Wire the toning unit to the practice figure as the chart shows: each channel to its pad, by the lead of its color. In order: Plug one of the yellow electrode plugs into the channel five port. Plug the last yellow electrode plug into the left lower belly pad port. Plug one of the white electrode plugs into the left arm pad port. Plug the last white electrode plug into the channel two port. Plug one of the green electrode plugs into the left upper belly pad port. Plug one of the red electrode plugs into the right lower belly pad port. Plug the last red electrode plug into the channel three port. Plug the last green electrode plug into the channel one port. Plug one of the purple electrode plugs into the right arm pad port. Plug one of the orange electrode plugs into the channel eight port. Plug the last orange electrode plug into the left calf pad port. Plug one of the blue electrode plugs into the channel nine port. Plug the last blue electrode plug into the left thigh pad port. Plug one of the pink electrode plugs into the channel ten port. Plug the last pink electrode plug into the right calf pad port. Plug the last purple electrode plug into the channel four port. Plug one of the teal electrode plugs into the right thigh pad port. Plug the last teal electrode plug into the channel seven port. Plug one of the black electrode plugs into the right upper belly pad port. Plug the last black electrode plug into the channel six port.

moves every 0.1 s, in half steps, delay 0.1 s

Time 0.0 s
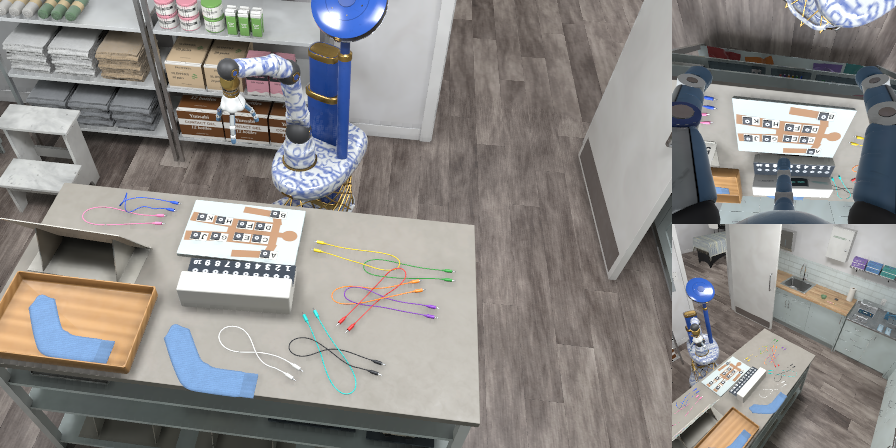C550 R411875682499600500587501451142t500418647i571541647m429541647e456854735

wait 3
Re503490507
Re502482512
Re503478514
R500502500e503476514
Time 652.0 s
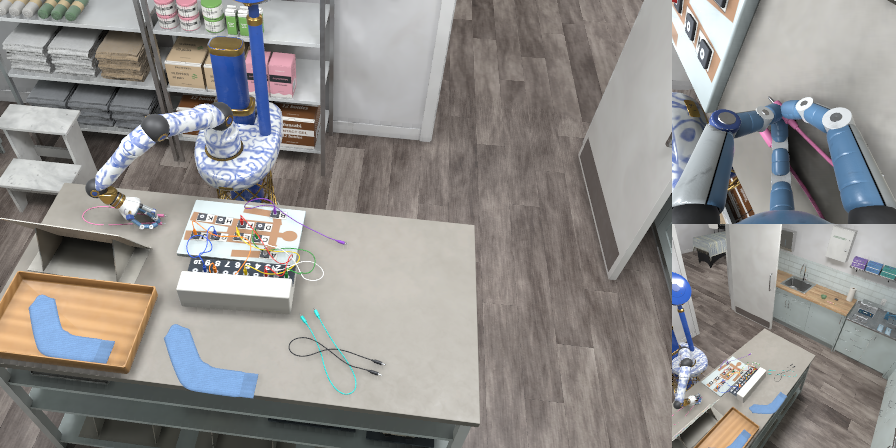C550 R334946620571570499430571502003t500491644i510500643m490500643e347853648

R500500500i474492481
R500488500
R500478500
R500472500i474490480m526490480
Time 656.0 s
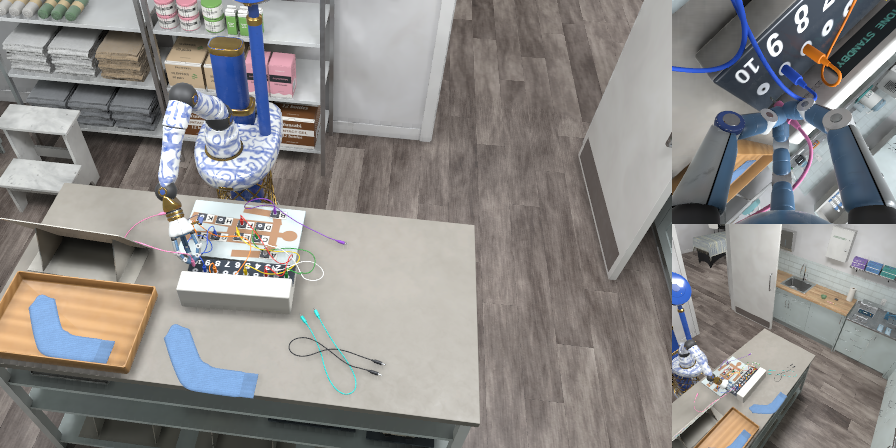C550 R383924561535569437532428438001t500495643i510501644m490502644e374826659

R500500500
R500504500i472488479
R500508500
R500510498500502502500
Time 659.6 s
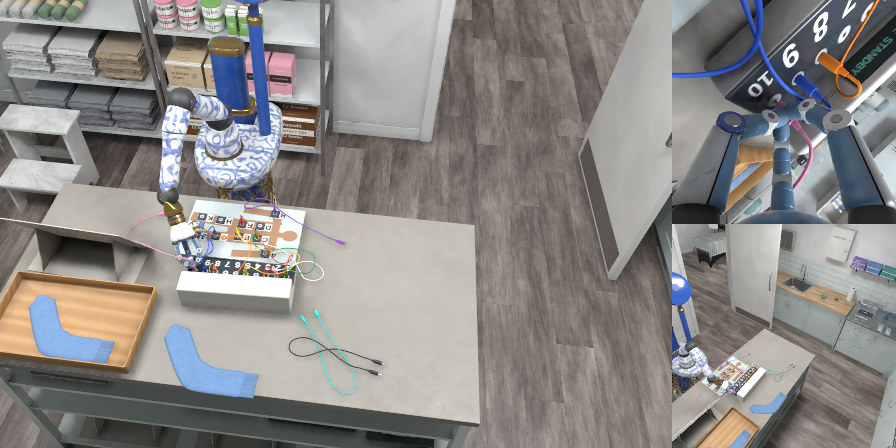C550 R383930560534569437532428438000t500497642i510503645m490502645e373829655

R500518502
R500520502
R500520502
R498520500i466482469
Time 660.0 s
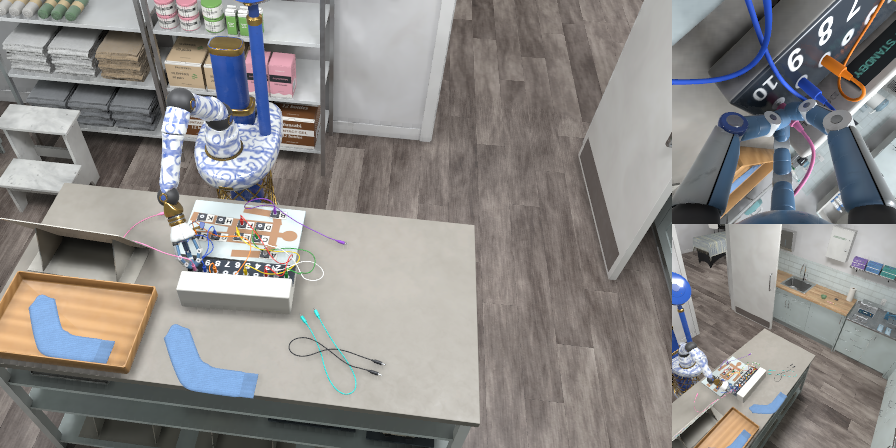C550 R383932561534569436532428439000t500500640i509504645m490503645e372830655

R498518500t500516487
Rt500516488
hold
hold
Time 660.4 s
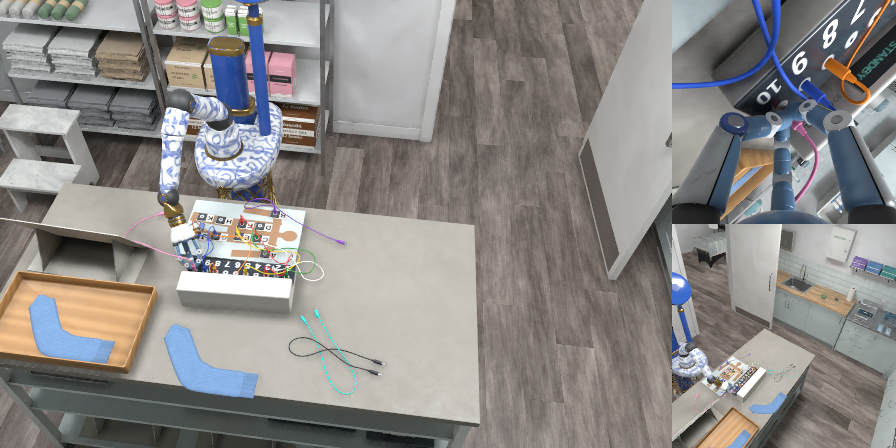C550 R383933561534569436532428439000t500501640i509504645m490503645e372830655

R500508500
R500506500t500510492i472485476m529487476
R500500498t500496501i488494492m513496492
R500492498t500483506i503503500m498505500
R500486498500498502500t500483506i507506502m494507502
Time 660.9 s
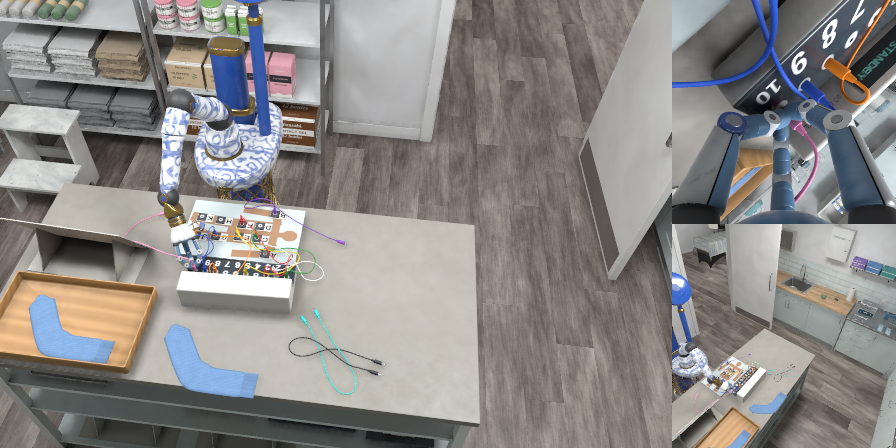C550 R383932561534570437532429438001t500495642i510503645m490502645e373830655

R500482496i507508502
R502482496i507507502m495505502
R502484498m498502500
R500490498t500499500i503503501m499501500
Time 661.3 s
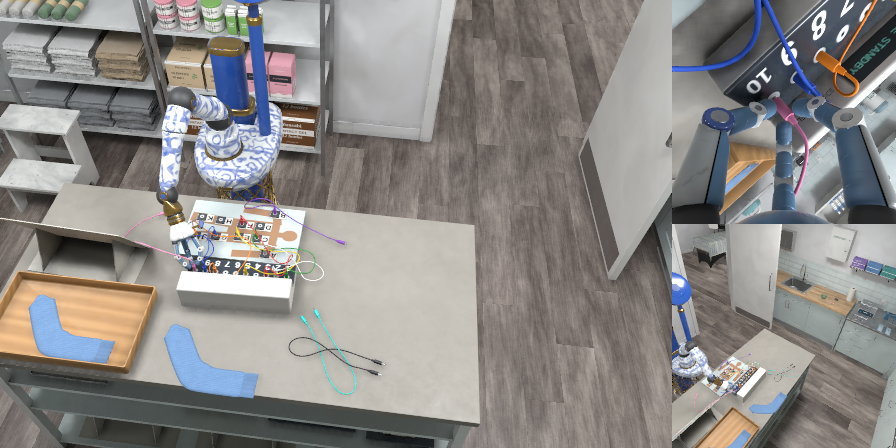C550 R383928560534570437533429438022t500482647i518510647m484509647e374828657

R500496498
Ri500501500
Rt500503500i498499500m502499500
Rt500505500i495497499m504498500
Rt500505500i495497500m504497500
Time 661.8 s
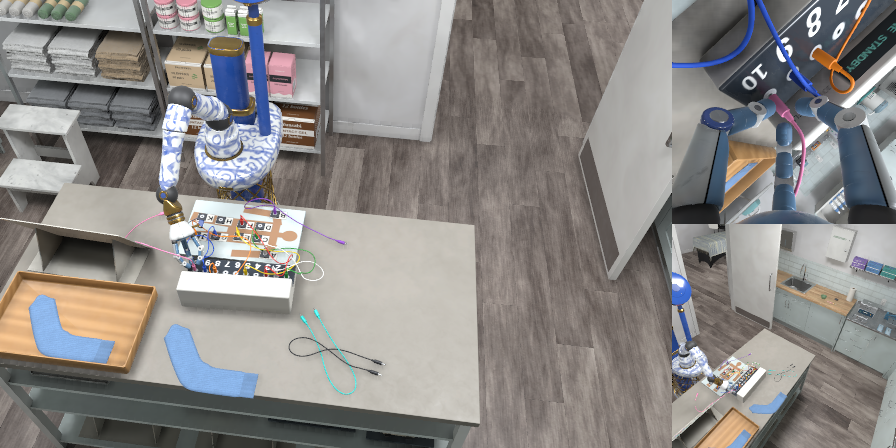C550 R383928560534570437533429438020t500483647i517511647m485509647e374828657

Rt500505500i495497500m504497500
Rt500505500i496497500m504497500
Rt500505500i495497500m504498500
Rt500501500i495497500m505498500
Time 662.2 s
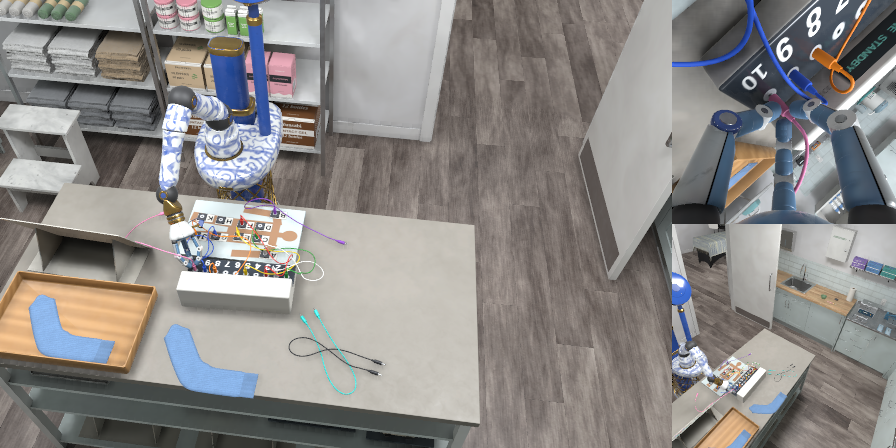C550 R383928560534570437533429438008t500489647i512507647m490506647e374828657

Ri499500500m505498500
R500500500t500508496i491495494m508496495
Rm508496495
Ri491495495
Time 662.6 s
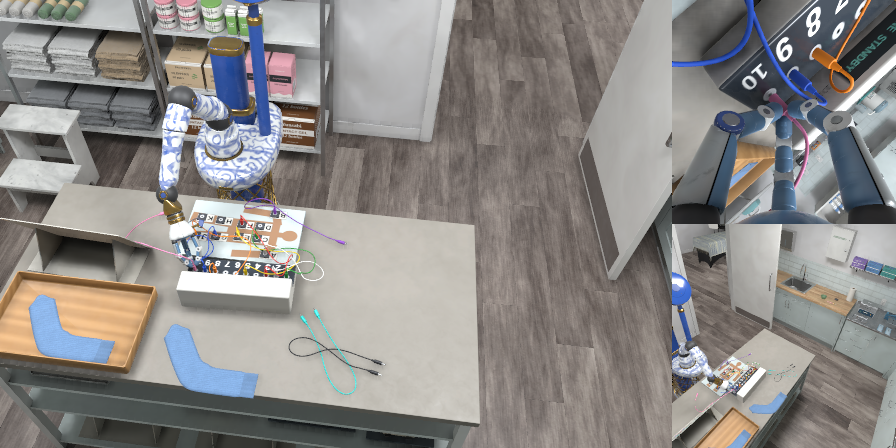C550 R383928560534570437533429438002t500493646i510505647m493504647e374828657

hold
Rt500503499
hold
hold
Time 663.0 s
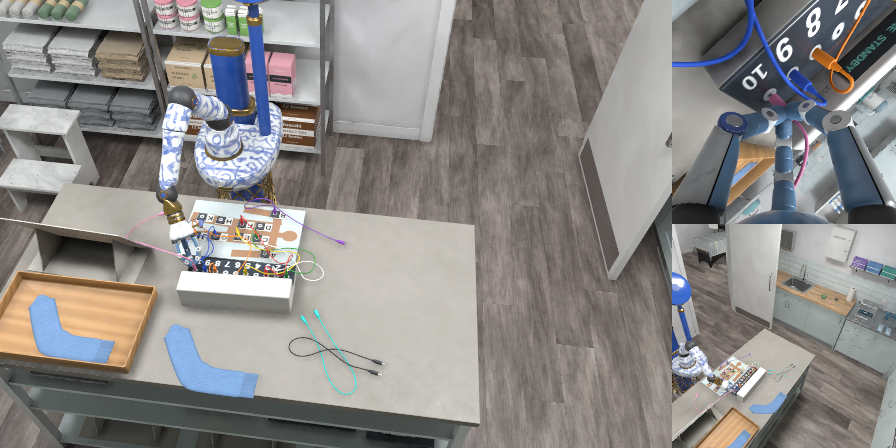C550 R383928560534570437533429438000t500494645i509504646m493504646e374828657

hold
hold
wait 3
R500506498
R500510500
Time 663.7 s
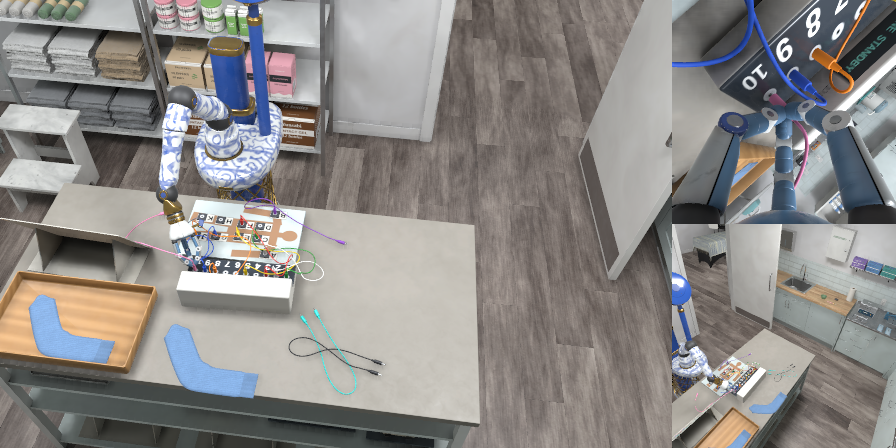C550 R383928560534570437533429438000t500495645i509504646m493504646e374828657

R500514500502500502500
R500516500
R500518500
R498522500
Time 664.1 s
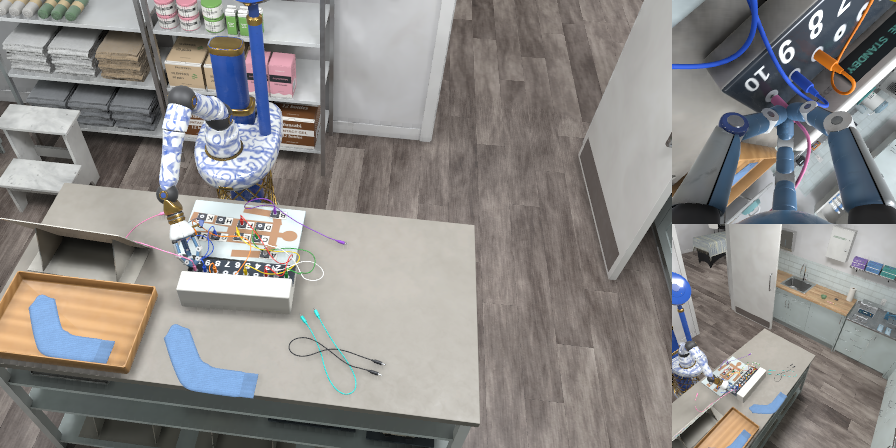C550 R383928560534570437533429438001t500495645i509507646m493507646e373828656

R498524500t500502499
R500526500
hold
hold
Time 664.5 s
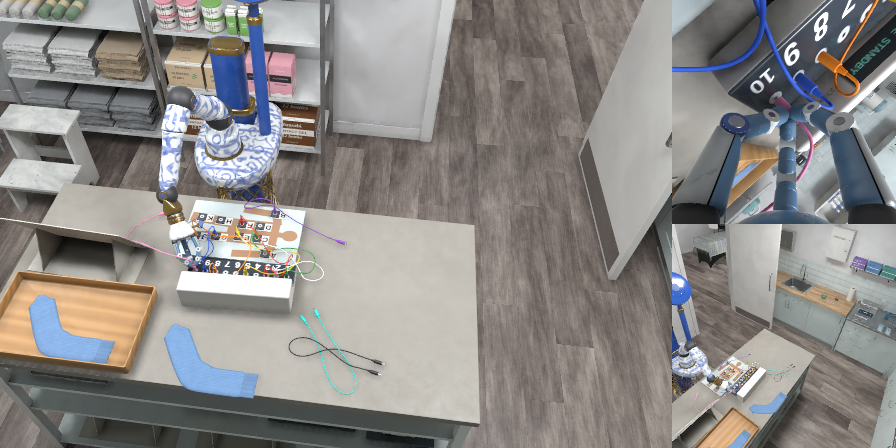C550 R382930561534570437533428439002t500497644i510509647m492508647e373829656

hold
R500502498500500500500
hold
hold
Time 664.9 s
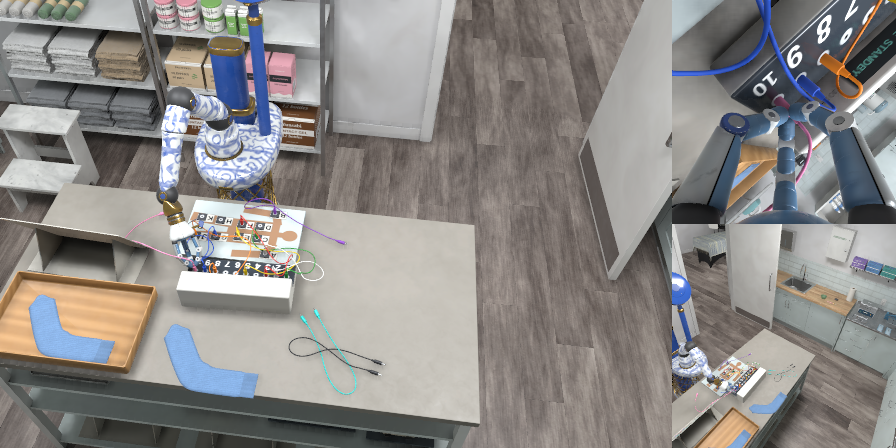C550 R382930561534569436533428439001t500496645i510507647m493507646e373829656

hold
hold
R500500500500500500500
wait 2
Ri492495496
R500500500
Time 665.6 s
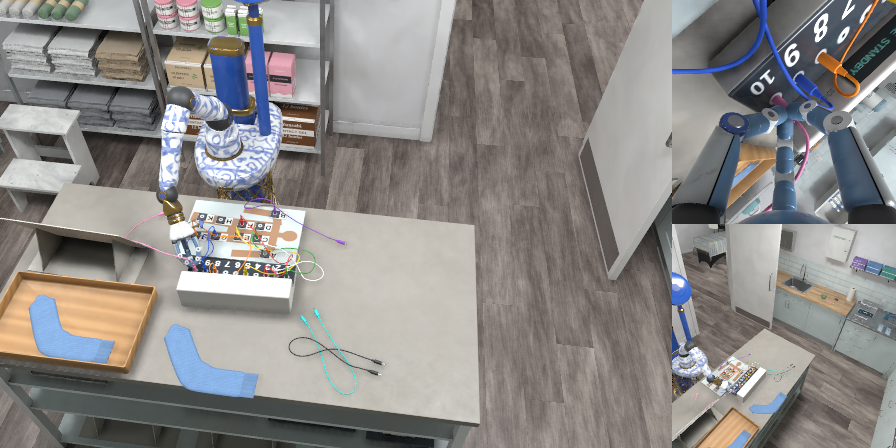C550 R382929561534569436533428439001t500495645i509506647m492506646e373829656

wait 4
Rt500500499i494497497m505496497
Rt500495501i499499499m500499499
Rt500491501i503502500m495502500
Rt500492501i504502500m495502500
Ri504502500m494503501
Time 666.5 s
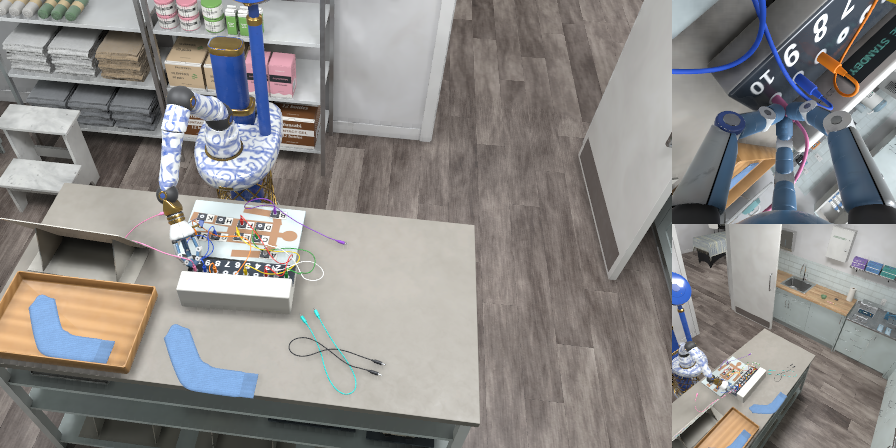C550 R382929561534569436533428439007t500489646i510506646m490506646e373829657

Rm497501500
Rt500498500m498501500
R500500498t500497500i502501500
R498496500m499501500
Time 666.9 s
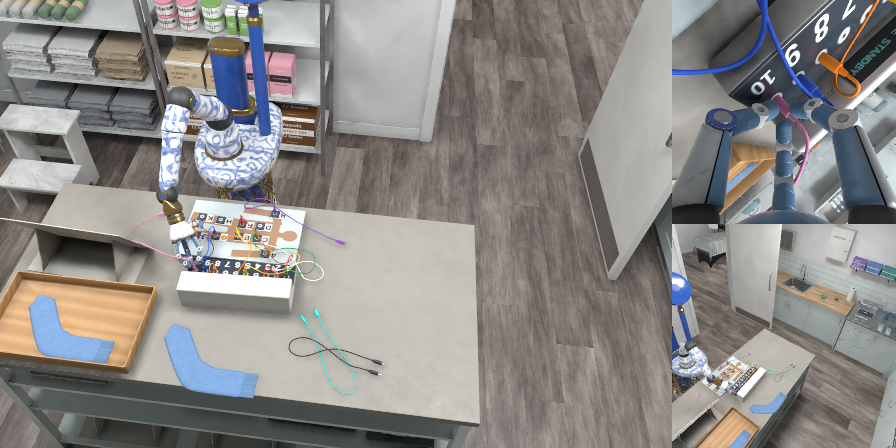C550 R382930561534569436533428439015t500484646i514508646m486508646e373829656

R498490502t500498500i502501500m498501500
R497482506t500498500i502502500m498501500
R495476510m498501500
R490468521502500500500t500498500i502501500m498501500
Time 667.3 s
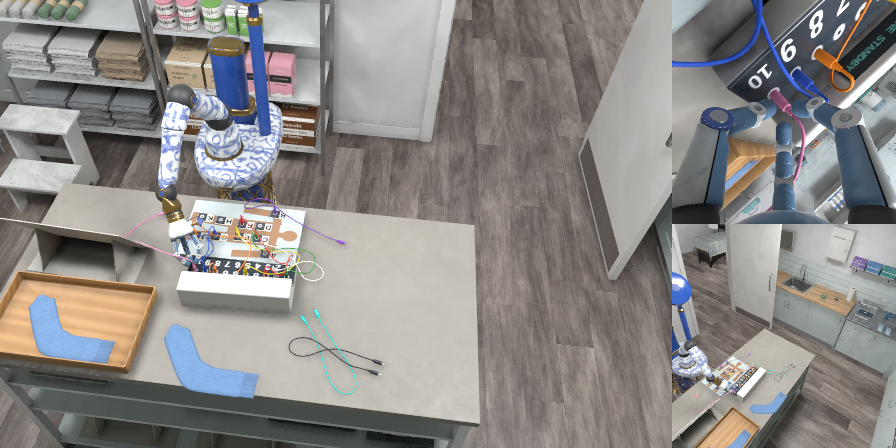C550 R381926562534569436533428439020t500482646i516509646m484509646e373826659

R484458529
R477446540
R470438551
R461458561504506498500
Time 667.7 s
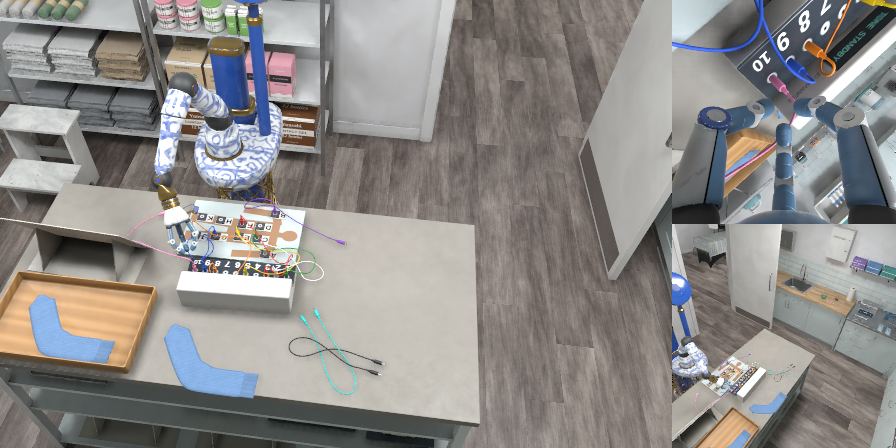C550 R376914571534570437533428438023t500480646i517510646m483510646e375819670

R450490568509514493500
R442506573520526478500
R440510575529538459500
R442512573534542451500
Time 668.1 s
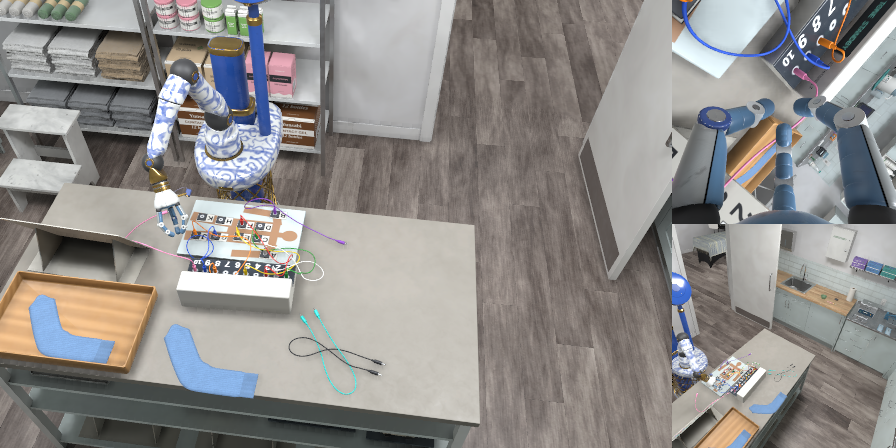C550 R365914587533572440507434425023t500480646i517510646m483510646e373815678

R445510567536542449500
R449510560538540449500
R453510558540540450500
R453510556544538452500
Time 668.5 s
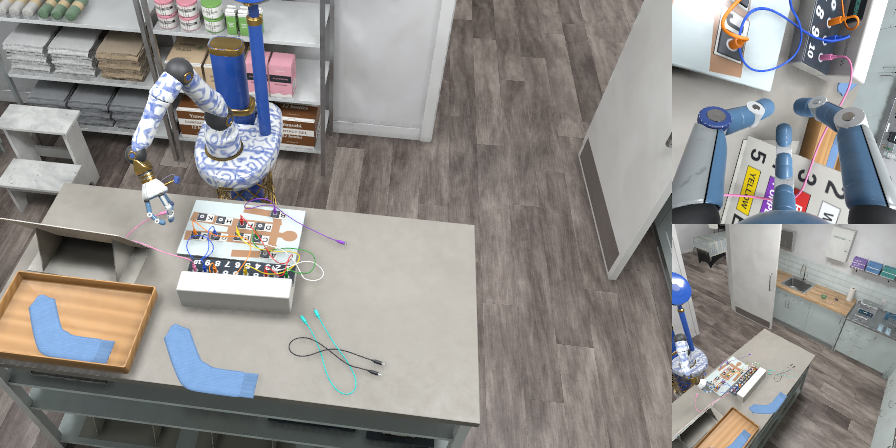C550 R354916602543573448461463416023t500480646i517510646m483510646e368816678

R452508554546538452500
R454510554548538456500
R454512554551536460500
R456514554555534461500
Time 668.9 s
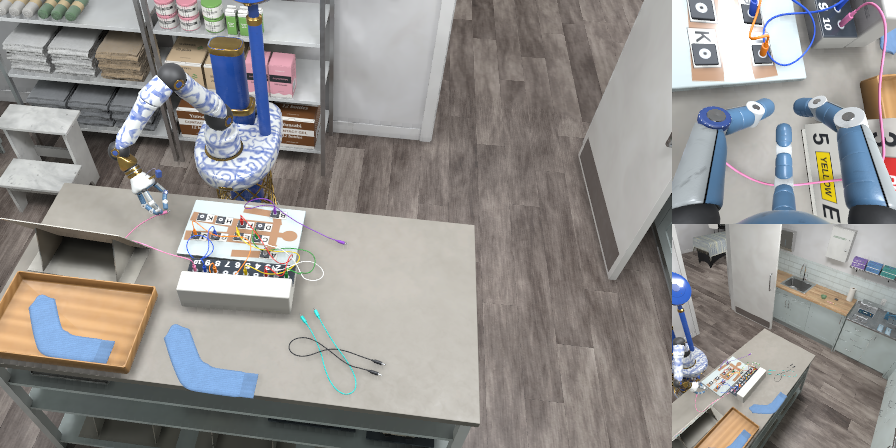C550 R344918614555574460432511427023t500480646i517510646m483510646e361820674

R454516552557532465500
R454518552560532471500e469540460
R456524554564530475500
R456530554566528478500
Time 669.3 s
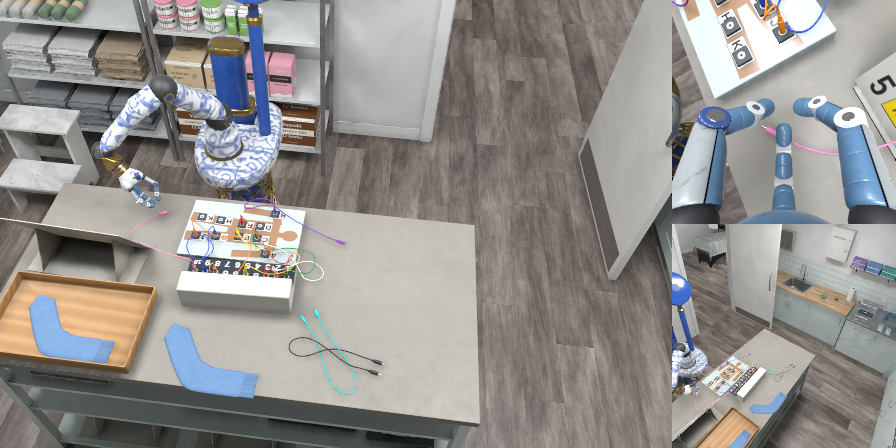C550 R334922627565573479426555462023t500480646i517510646m483510646e354829666

R454536554565526483500
R460540548553520488500
R469540539536512493500
R484526523518506496500
